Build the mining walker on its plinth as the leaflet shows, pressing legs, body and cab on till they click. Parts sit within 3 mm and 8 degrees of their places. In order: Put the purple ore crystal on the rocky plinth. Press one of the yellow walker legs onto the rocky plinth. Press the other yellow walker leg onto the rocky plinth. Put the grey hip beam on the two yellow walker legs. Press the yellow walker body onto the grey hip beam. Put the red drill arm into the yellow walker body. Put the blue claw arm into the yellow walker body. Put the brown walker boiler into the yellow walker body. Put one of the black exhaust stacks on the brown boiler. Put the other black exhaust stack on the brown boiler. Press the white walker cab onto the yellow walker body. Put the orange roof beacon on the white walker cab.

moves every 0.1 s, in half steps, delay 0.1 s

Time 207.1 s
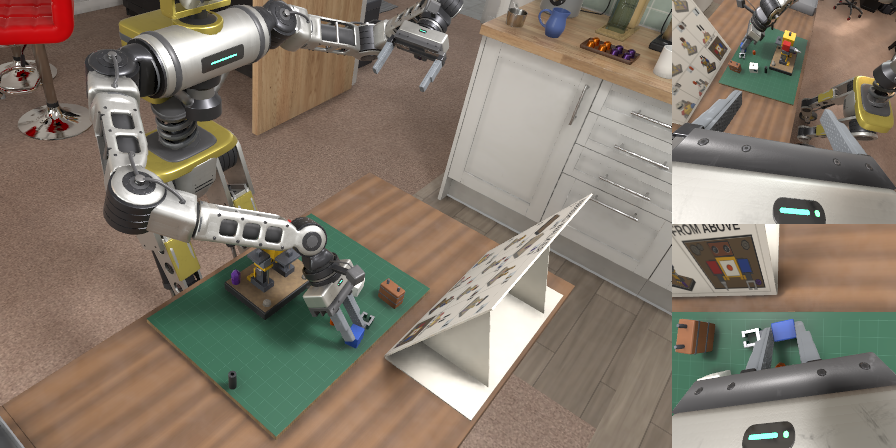C540 R529708417549583474454500411031e434641421 L547633535454560434418500558110e536645615

R498436500e488462490
R496414502500496500500
R488398508500488500500
R472392516500478500500
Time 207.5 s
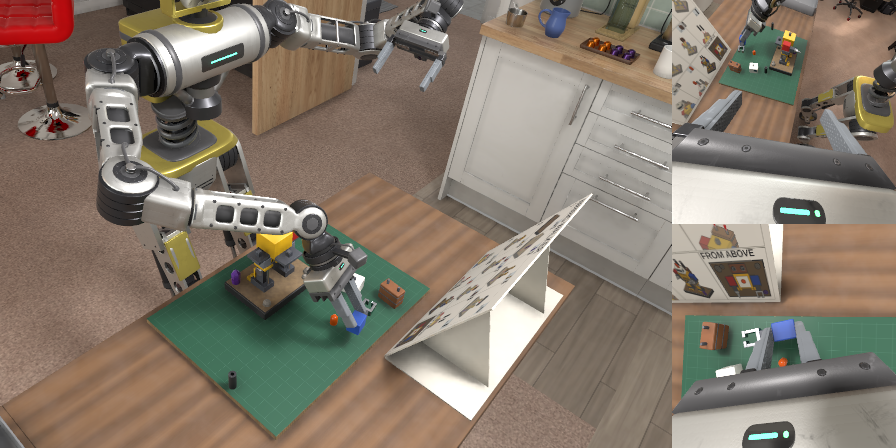C540 R529695417550583475455500411031e432634420 L547633535454559434418500558110e536644615

R456398524500464500500
R444414532500452500500
R436434538502444500500
R432452540502442502500
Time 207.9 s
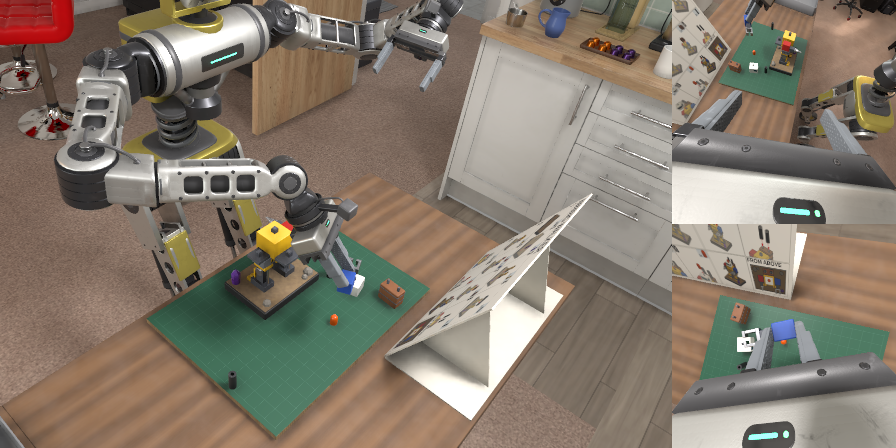C540 R520673422554583488478500402031e419625416 L547633535454559434418500558110e536645615

R432464540500442500500
R430470538500442500500
R428478538500442500500
R428484538502442500500
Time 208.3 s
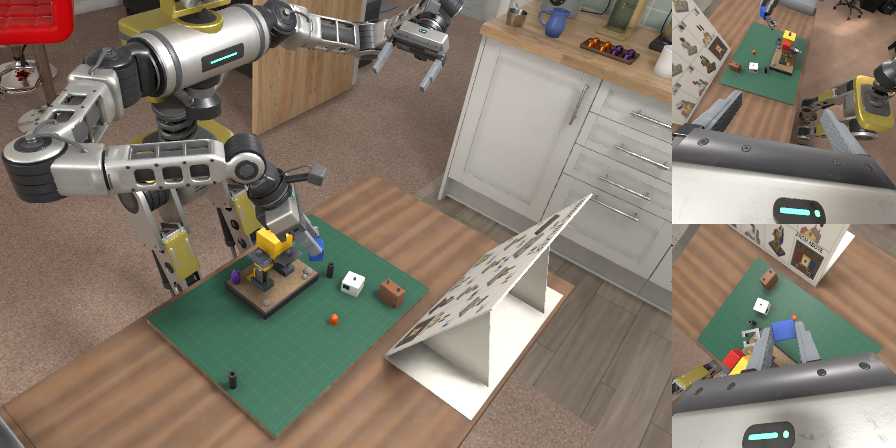C540 R505664431554583511521500402031e403623415 L547633535454559434418500558110e536645615

R430490538502442502500e456498508
R430496536500444502500e462500506
R438508532500450500500e468504508
R448526526502460500500
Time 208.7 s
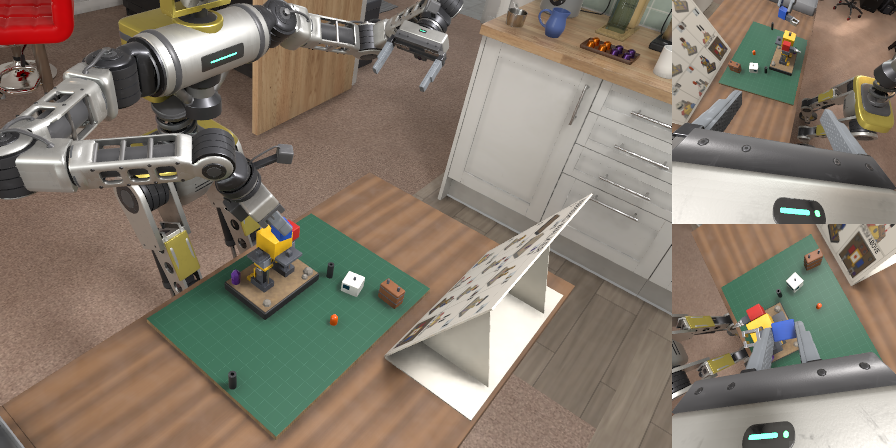C540 R489661439545583533560500420031e393623416 L547633535454559434418500558110e536644615

R464536516502472502500
R482534508500486502500
R494526502
R500516500
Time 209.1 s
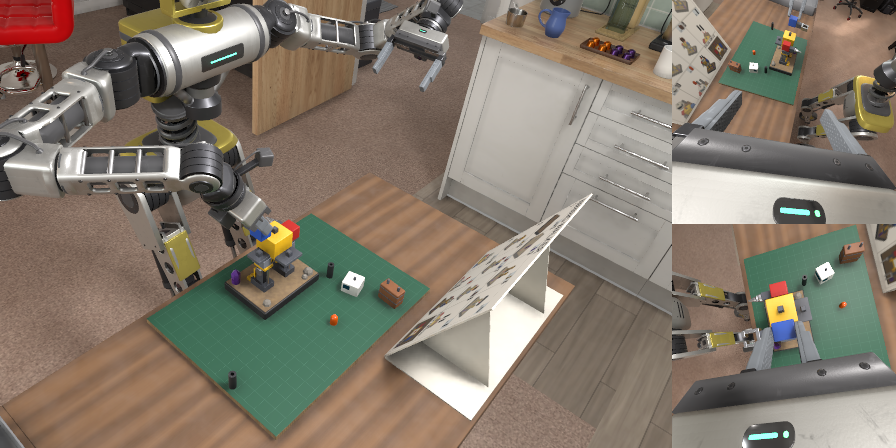C540 R481668443536583542576500435031e389625417 L547633535454560434418500558110e536645615

hold
hold
hold
R500506500
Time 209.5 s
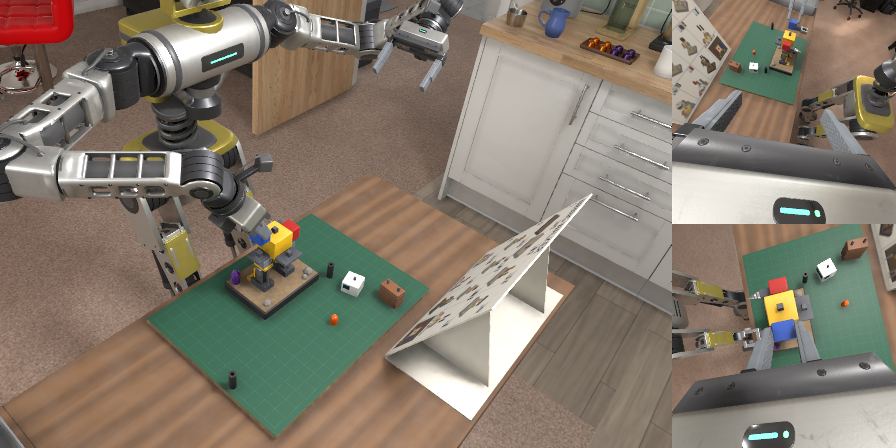C540 R481670443536583542576500435031e389626417 L547633535454560434418500558110e536645615

R500514498500500498500
R500524498
R500528498
R500524500
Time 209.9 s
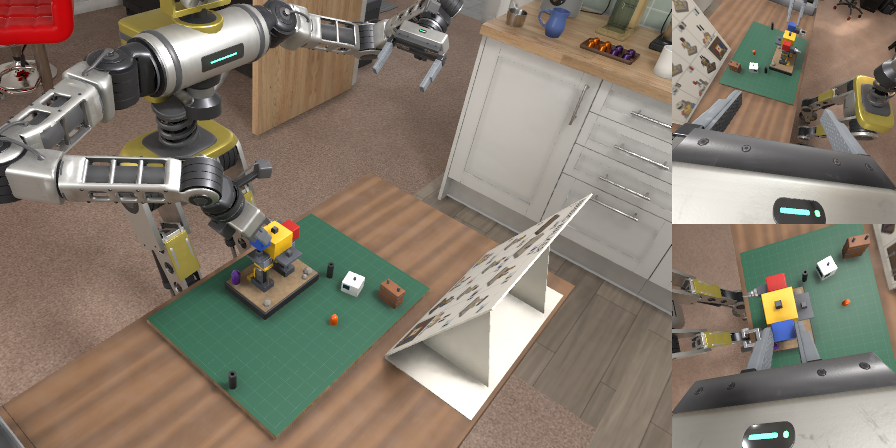C540 R481674443536583542576500435031e389627417 L547633535454560434418500558110e536645615

R502514500
R500510500
R500510500
R500510500
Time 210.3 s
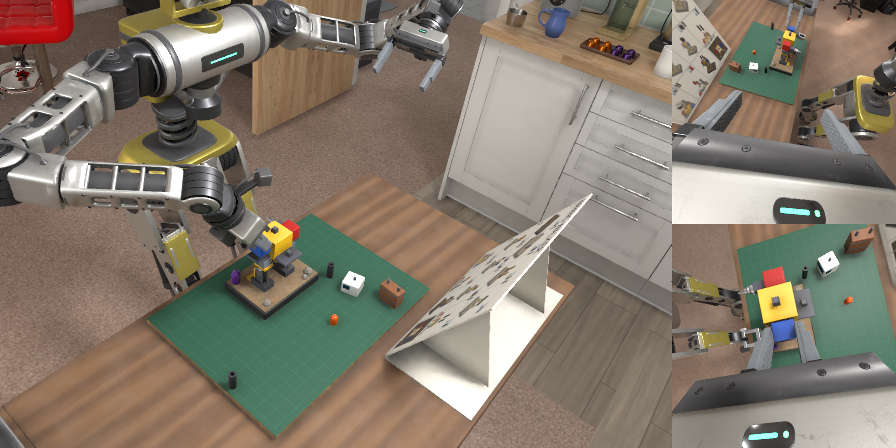C540 R481677442536583542576500435031e389628417 L547633535454560434418500558110e536645615

R500510500
R500512500
R500514502
R500510502
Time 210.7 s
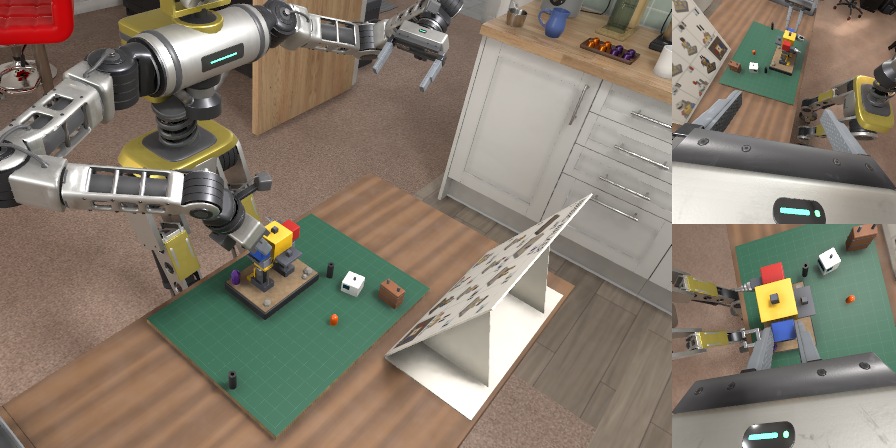C540 R481679443537583542576500435031e389629417 L547633535454560434418500558110e536645615

hold
hold
R500504500500500502539
hold
hold
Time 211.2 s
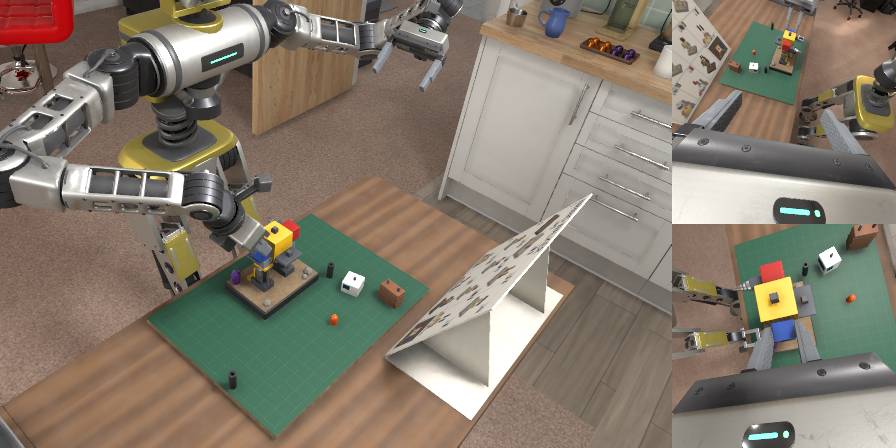C540 R481680443536583542576500435033e389629417 L547633535454560434418500558110e536645615

hold
R500488500
R502468500
R514450502
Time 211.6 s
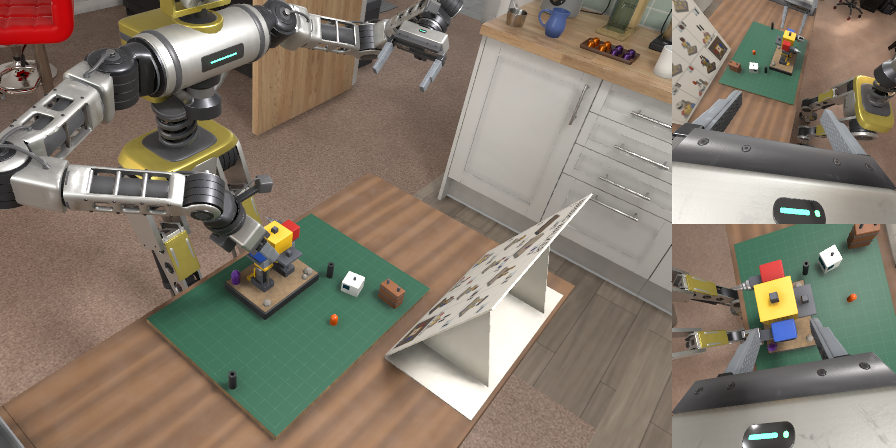C540 R481680443536583542576500435070e389629417 L547633535454560434418500558110e536645615

R534440504
R562450504498502502500e564480486
R590476504
R604500506496504502500
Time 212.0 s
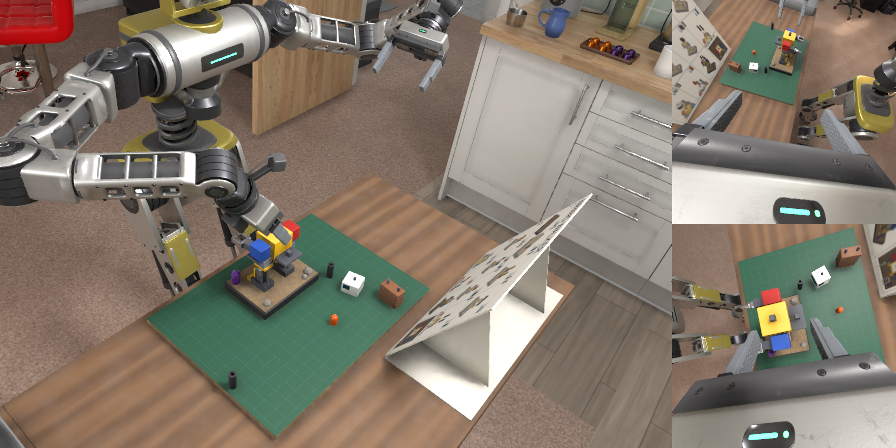C540 R488668443536584541575500434070e397626416 L547633535454560434418500558110e536645615

R606516506496504502500
R606524506496504502500
R604530506496504502500
R604536506496504502500
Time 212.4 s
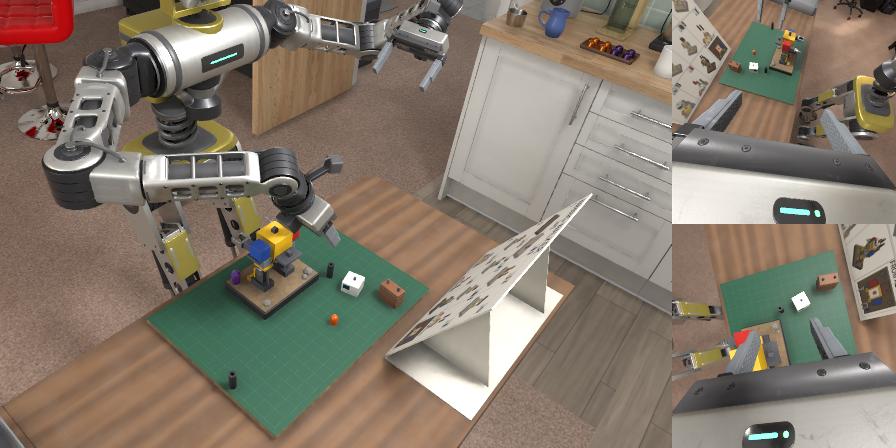C540 R511670444535586538574500433070e421626416 L547633535454560434418500558110e536645615

R602540504498506502500
R600542504498506502500
R598546504496504502500
R588554504496504502500
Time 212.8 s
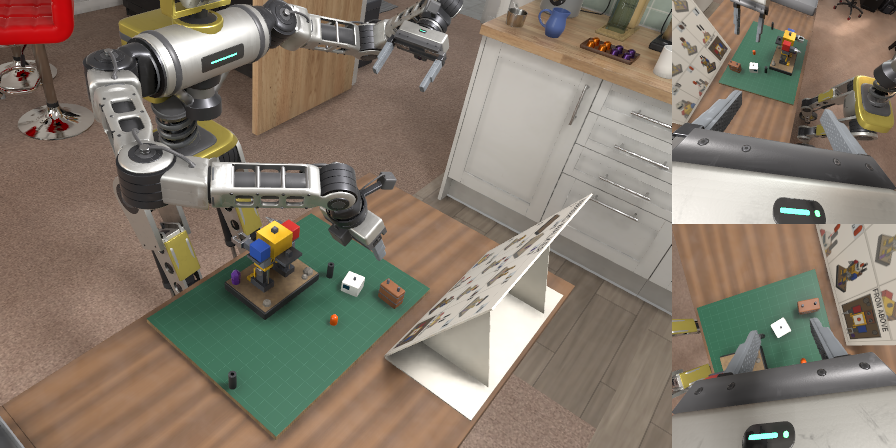C540 R534678446534587536572501430070e443629424 L547633535454560434418500558110e536645615

R574560502
R550558500498502500500
R524550500
R506536498
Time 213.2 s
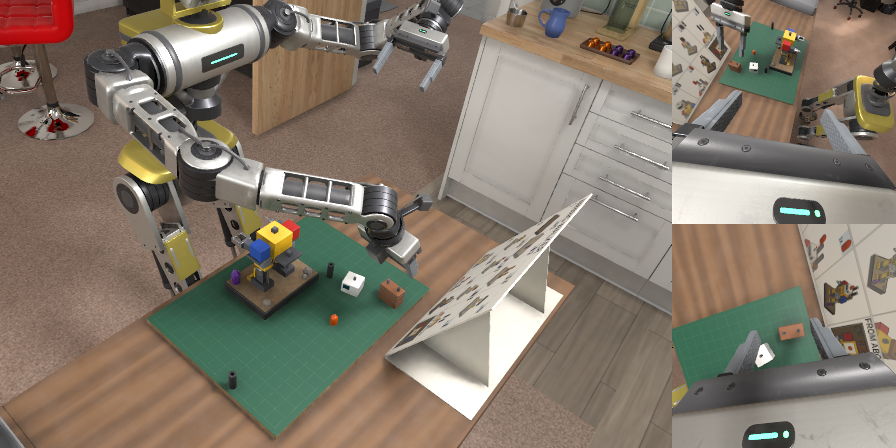C540 R550690447533588534571501429070e460634438 L547633535454560434418500558110e536645615

R500520498
R500508500
hold
hold
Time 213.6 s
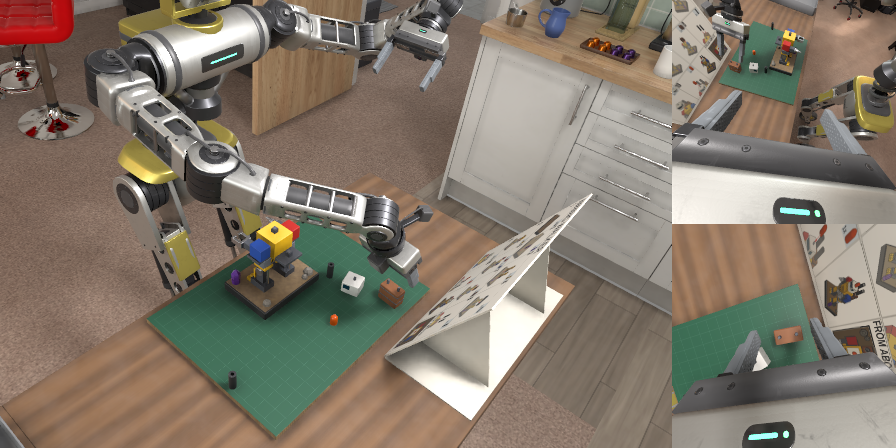C540 R550695447533588534570500429070e461637440 L547633535454560434418500558110e536645615

R500514498
R500530496498502500500
R500542498
R500546500
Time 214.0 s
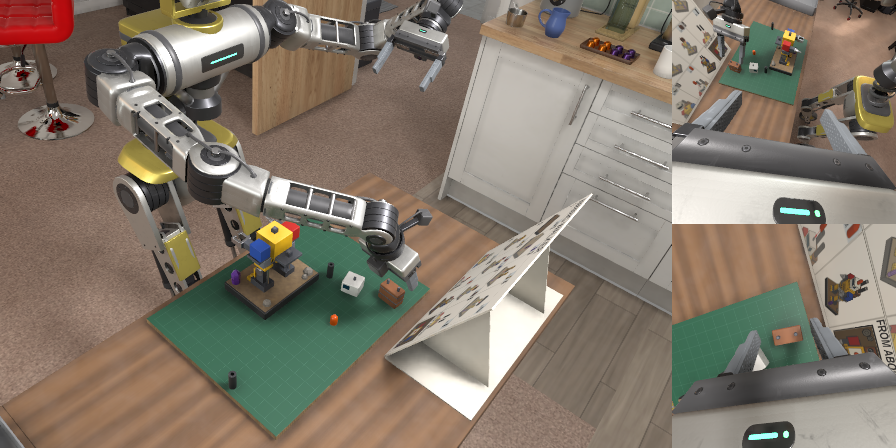C540 R550698446534588533570500428070e462638440 L547633535454560434418500558110e536645615

R500542500
R500532500
R500518500
R500510500
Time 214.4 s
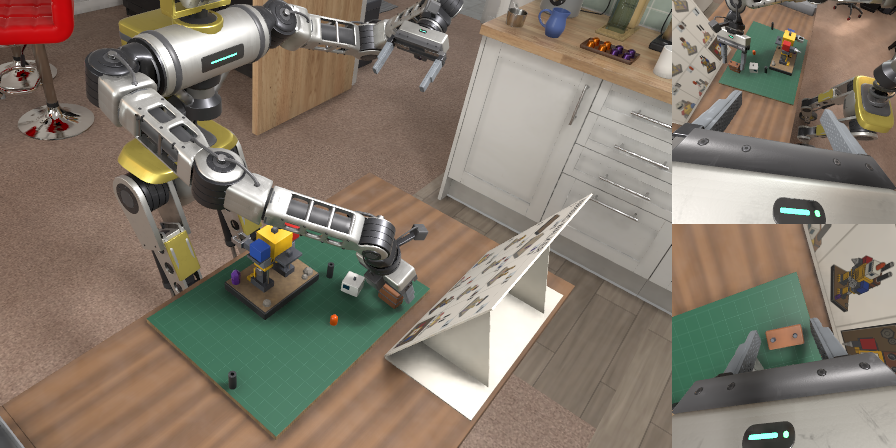C540 R550707446534588533570500428070e463643443 L547633535454560434418500558110e536645615

R500504500
hold
hold
R500500500500500500460
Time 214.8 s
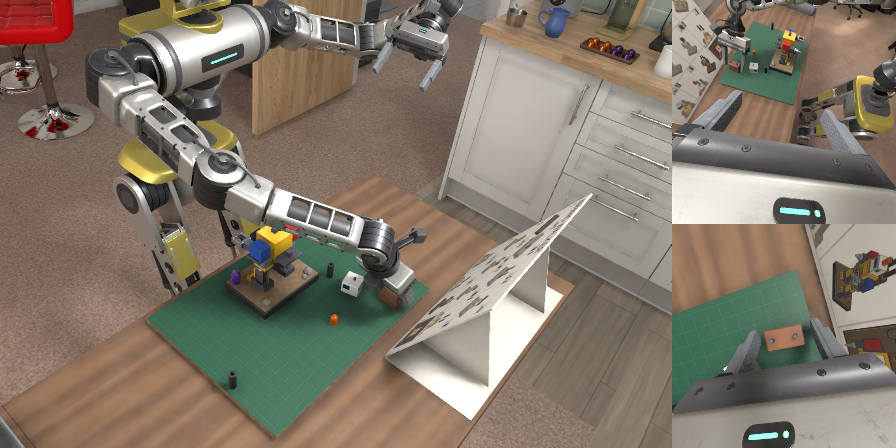C540 R550708446534588532570500428070e463644444 L547633535454560434418500558110e536645615

R500500500500500500460
R500500500500500500460
R500500500500500500490
R500488500500500500490
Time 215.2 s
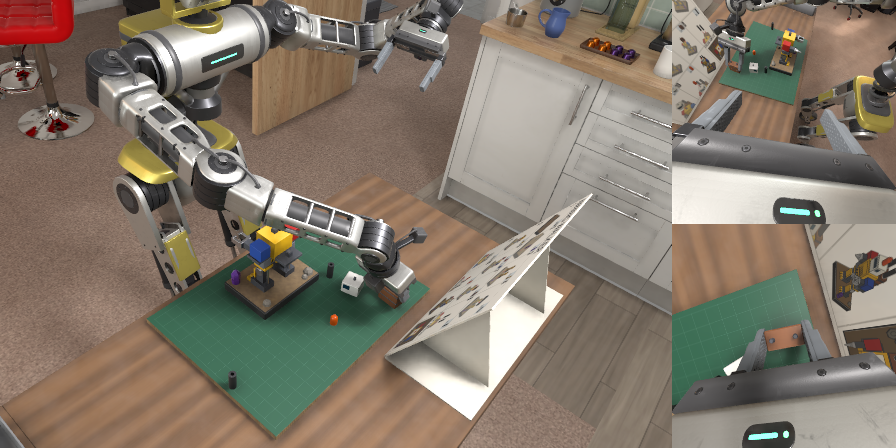C540 R550708446534588532570500428047e463643444 L547633535454560434418500558110e536645615

R500466500500500500490
R498440500
R494418500500504500500
R486402498500512500500
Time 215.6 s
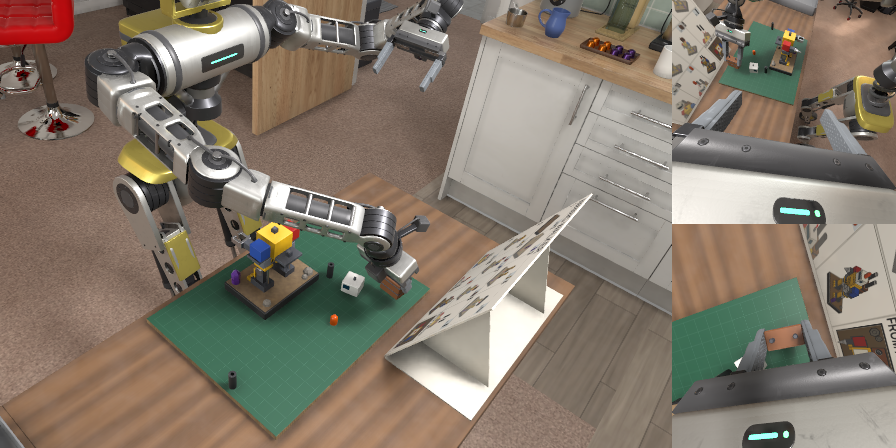C540 R550699446534588532569500428047e462640441 L547633535454559434418500558110e536645615

R474396498502520500500
R460402498502532500500e442434444
R446416498500544500500
R436434498500552500500
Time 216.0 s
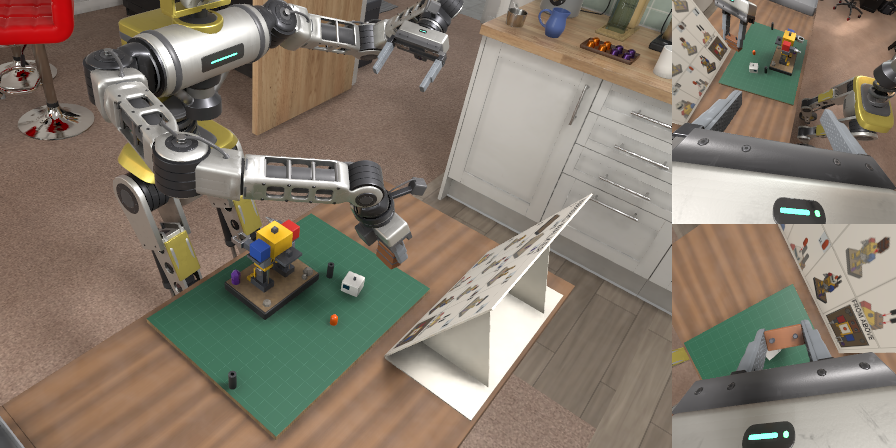C540 R544677446540588525554499416047e452627429 L547633535454559434418500558110e536645615

R434452498502554500500
R434464498502554502500
R432470498502554502500
R432474498502554500500
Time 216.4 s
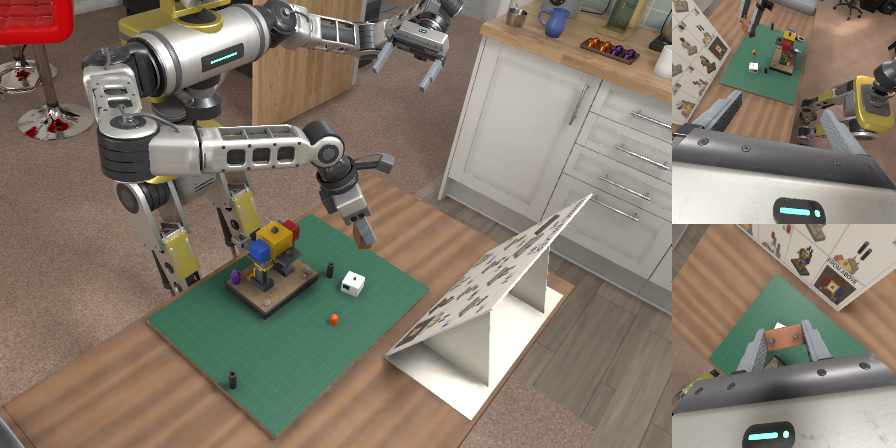C540 R529667445547588507516499401047e436616421 L547633535454559434418500558110e536645615

R432480496502554500500
R432486496500554502500
R432488496500554502500
R432492496502554502500
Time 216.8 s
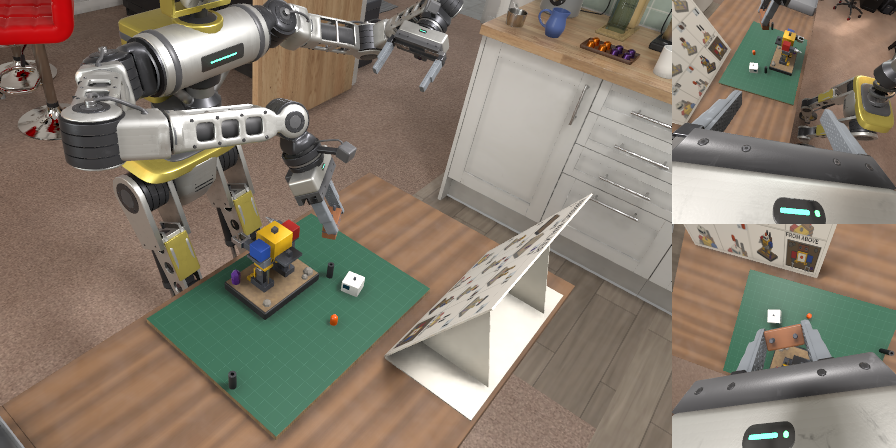C540 R514663444546588488476500403047e425610418 L547633535454559434418500558110e536645615

R432500496502552500500
R440512498500546500500
R450526498500538502500e494498500
R466534498500526502500
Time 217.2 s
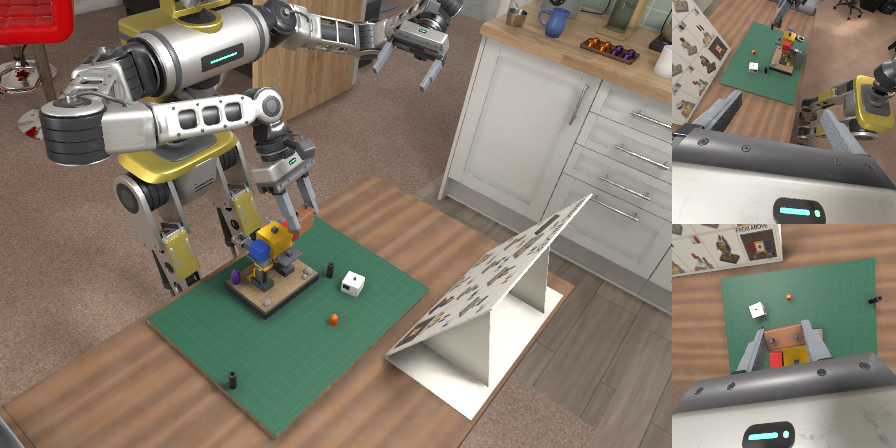C540 R500664443539588473443500418047e419608418 L547633535454560434418500558110e536645615

R484532498500514500500
R496526500
R500514502
R500506502
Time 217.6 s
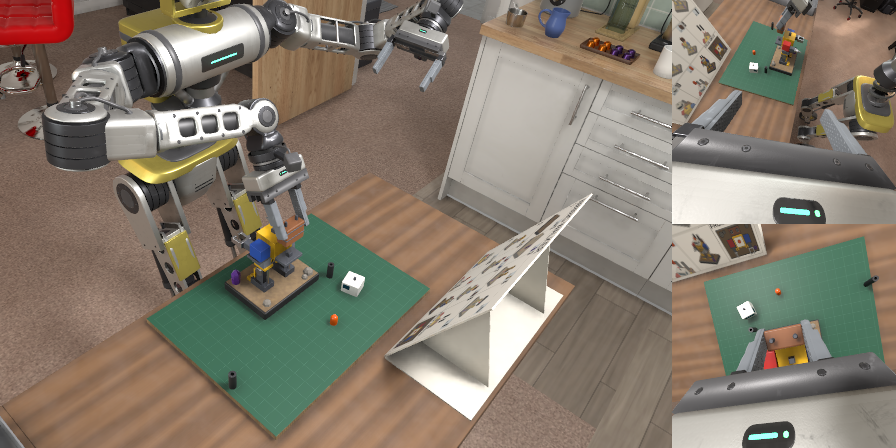C540 R497670443536588469435500424047e420610417 L547633535454560434418500558110e536645615

hold
hold
hold
R500506500
R500514500
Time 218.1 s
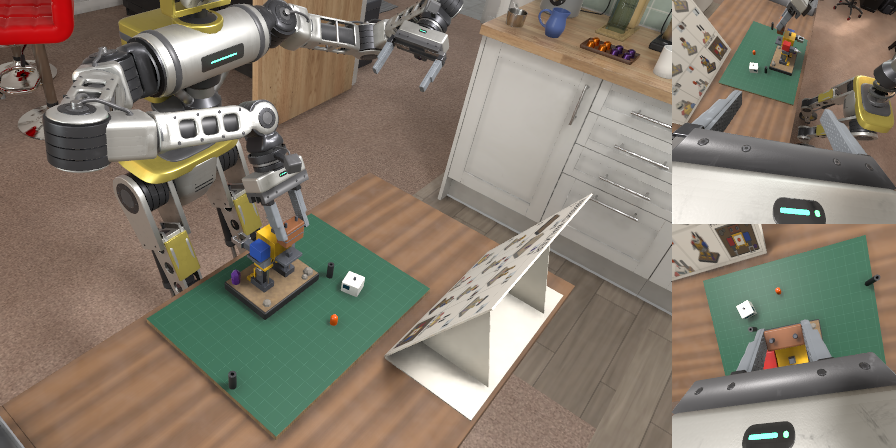C540 R497670443536588469435500424047e420610417 L547633535454560434418500558110e536645615

R500522500
R500526500
R498522500
R500516500
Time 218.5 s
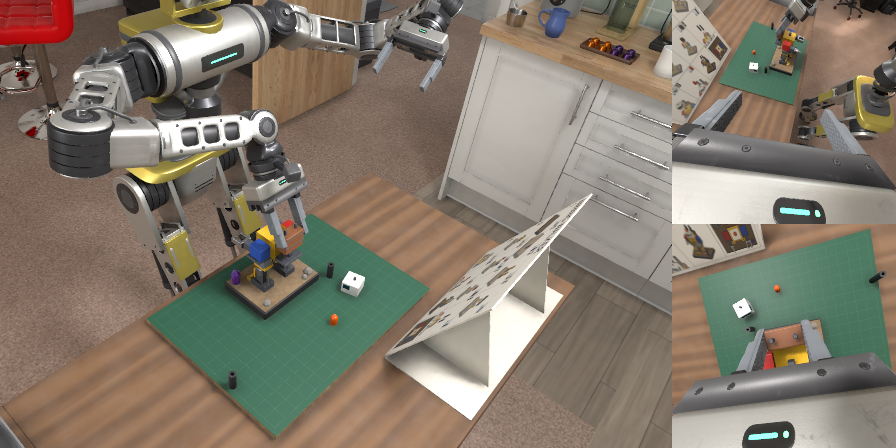C540 R496675443536588469435500424047e420613417 L547633535454560434418500558110e536645615

R500512500
R500510500
R500508500
R500508500
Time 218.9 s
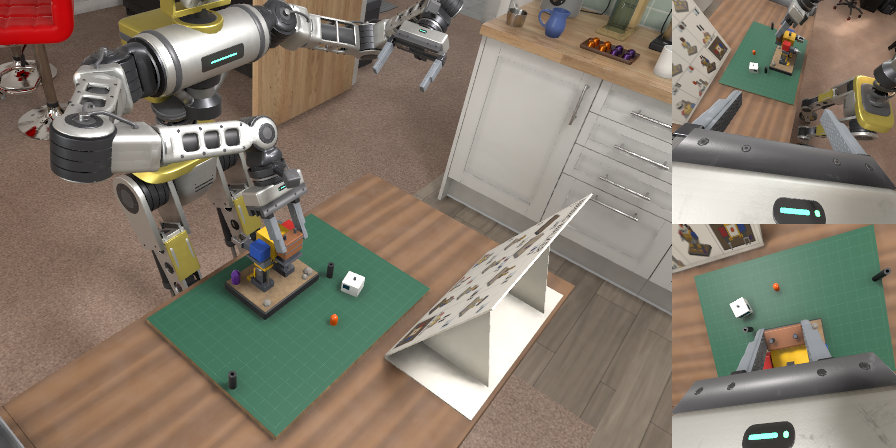C540 R496678443536588469435500424047e421614417 L547633535454560434418500558110e536645615

R500506500
hold
hold
R500504500
R500510500
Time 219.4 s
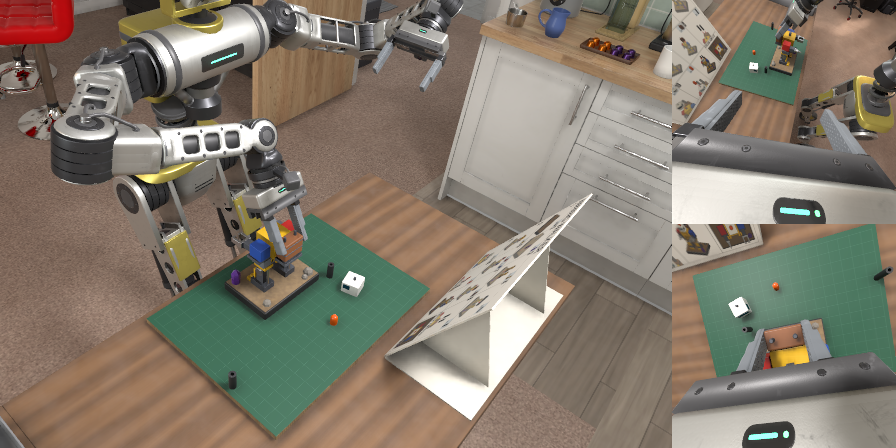C540 R496679443536588470435500424047e421615417 L547633535454560434418500558110e536645615

hold
hold
R500502500
hold
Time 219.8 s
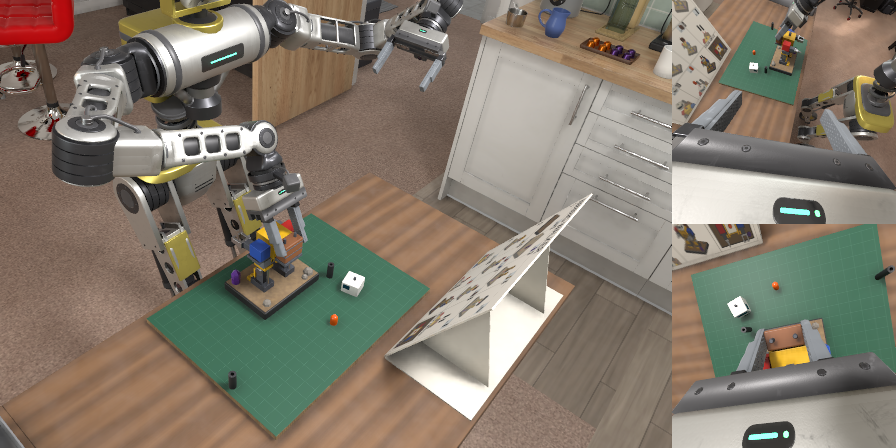C540 R496680443536588469435500424047e421616417 L547633535454560434418500558110e536645615

R500502500500500500517
hold
hold
hold
R500496500
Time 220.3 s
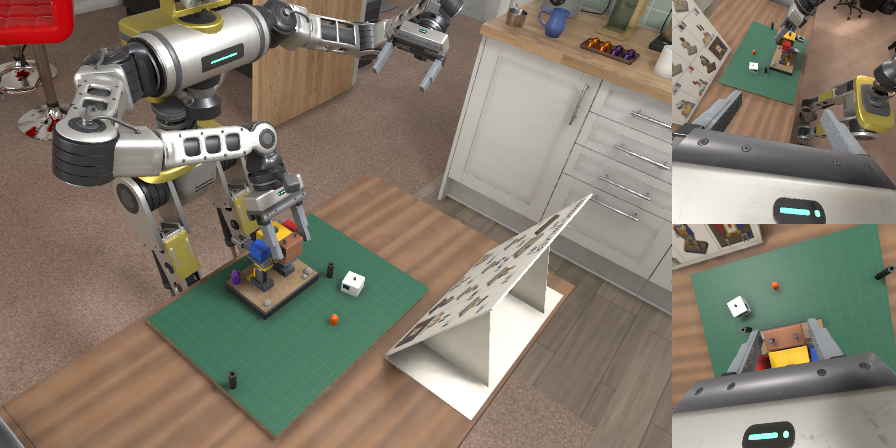C540 R496681443536588469435500424064e421616417 L547633535454560434418500558110e536645615

R500478500e498484502
R502456500500502500500e498472504
R510436506500512500500e512462508
R520430514500522500500
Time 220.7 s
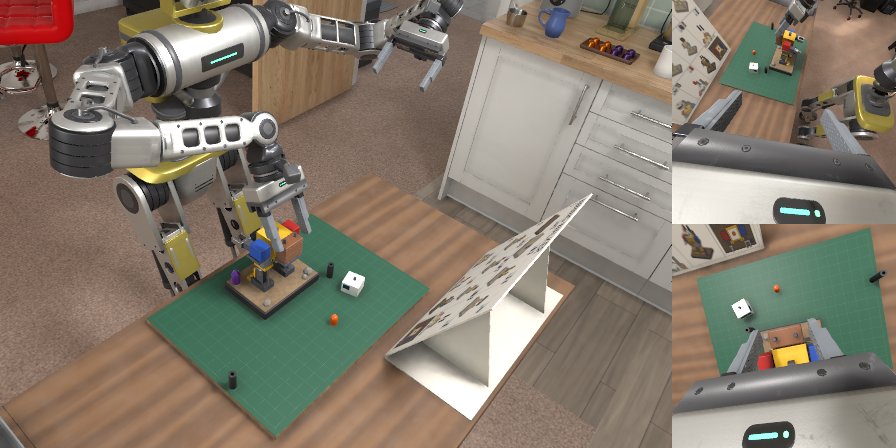C540 R497674443535588469434500425064e421613417 L547633535454560434418500558110e536645615

R532450522498536498500
R540478528498548498500
R544502532498552498500
R544518532498552500500
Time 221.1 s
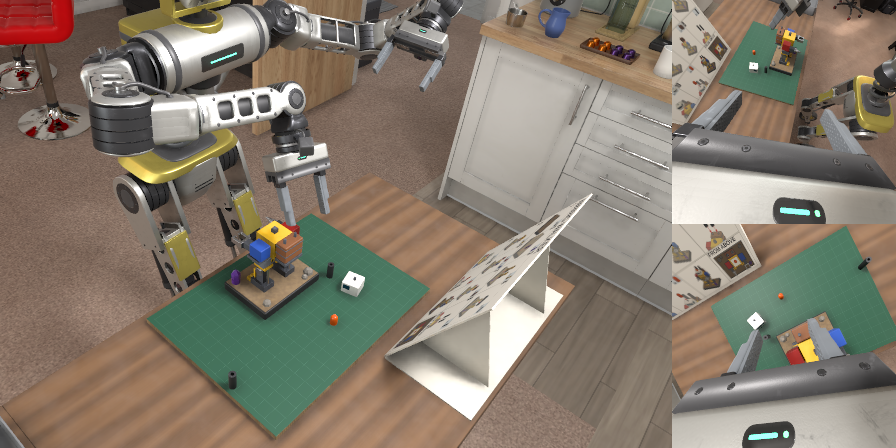C540 R504665448525588459415500448064e434606422 L547633535454560434418500558110e536645615

R542532534498552500500
R542546532496552498500
R538568530496546498500
R532588526498538498500e562548550
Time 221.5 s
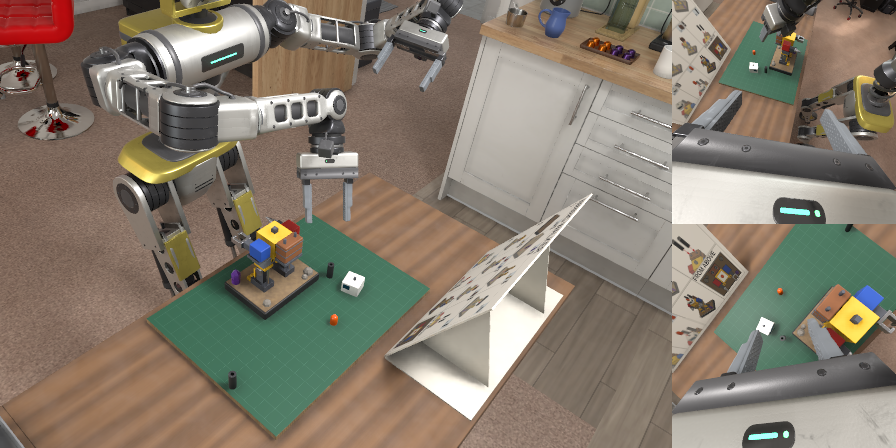C540 R514674456507586450401500485064e455610434 L547633535454560434418500558110e536645615

R520592516500524500500
R510586506500512500500
R502568502
R500546502
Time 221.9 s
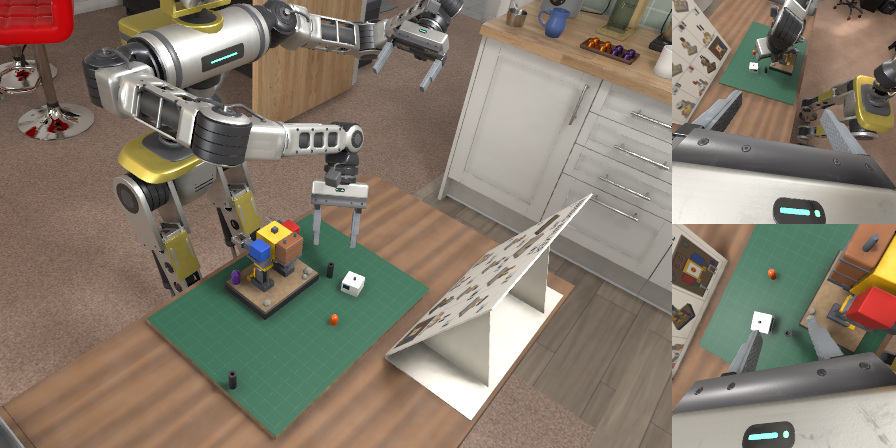C540 R517693458499586449400499501064e465621442 L547633535454560434418500558110e536645615

R500524500
R500512500
hold
hold
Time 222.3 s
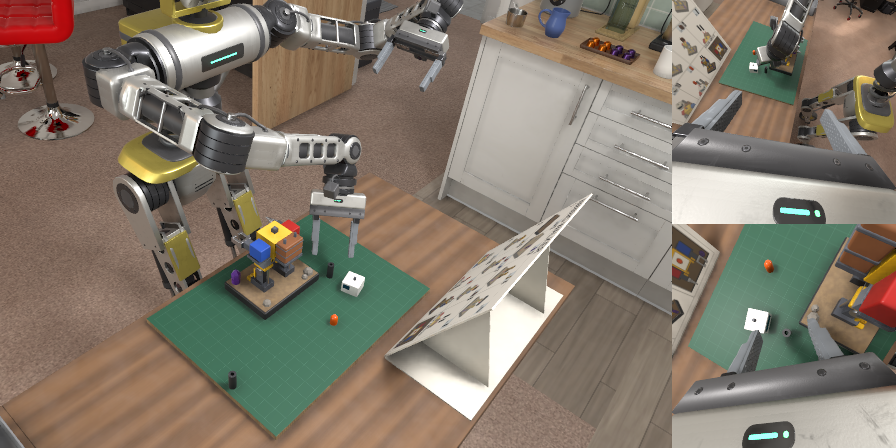C540 R517698459499586449400500501064e466625443 L547633535454560434418500558110e536645615

hold
R500510498500500500460
R500524498500500498460
R500536498500500498474
R500540500500500500500
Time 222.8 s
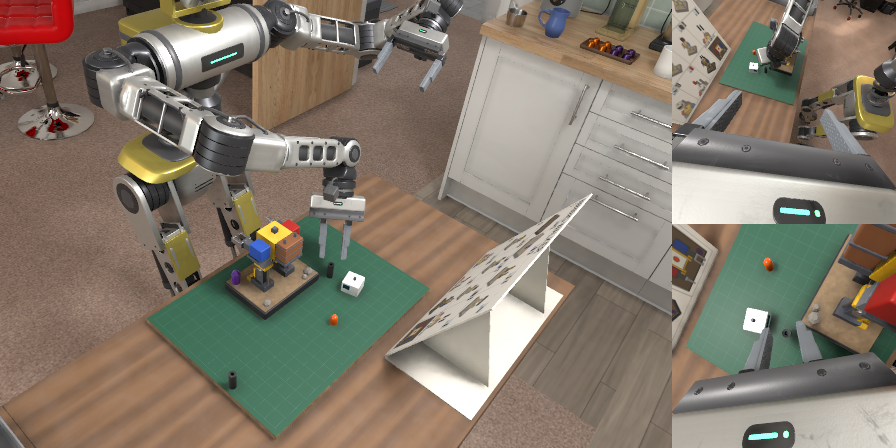C540 R517700458500586449400500501024e466626443 L547633535454560434418500558110e536645615

R500536500
R500528500
R500516500
R500508500
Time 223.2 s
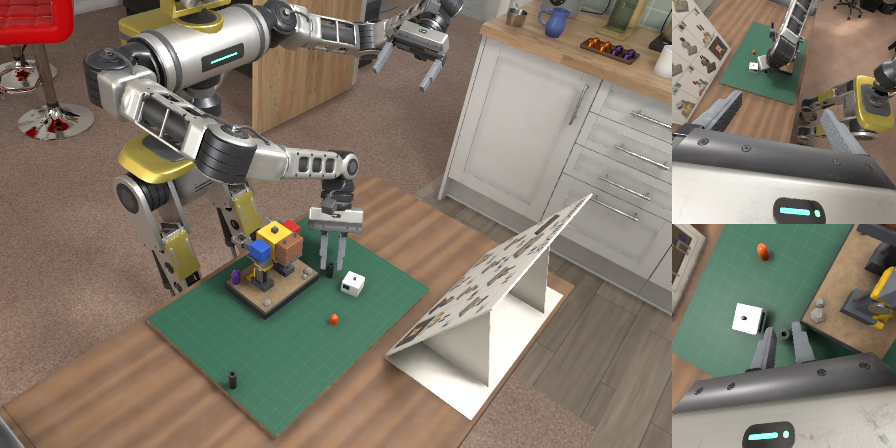C540 R517708458500586449400500501023e466631444 L547633535454560434418500558110e536645615

hold
hold
R500500500
hold
R500500500500500500477
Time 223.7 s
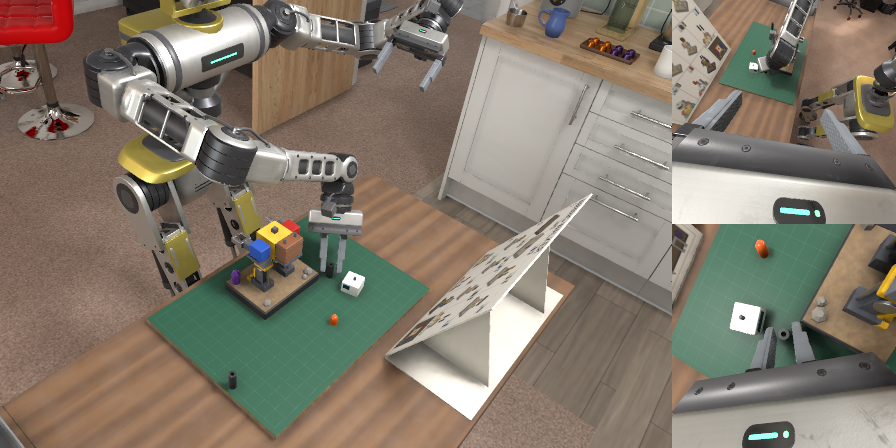C540 R517709458500586449400500501023e467632445 L547633535454560434418500558110e536645615

hold
hold
hold
R500496500
R500480500
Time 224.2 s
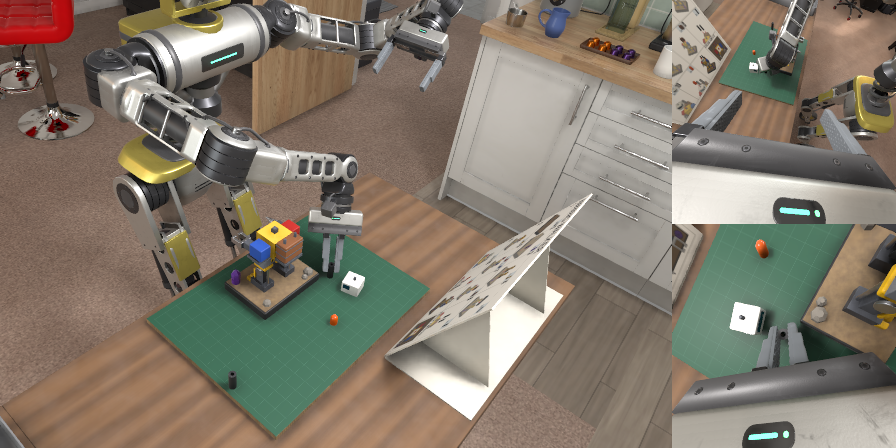C540 R517709458500586449400500501013e467632445 L547633535454560434418500558110e536645615

R500458500
R500436500
R498418500
R496404498500498500500
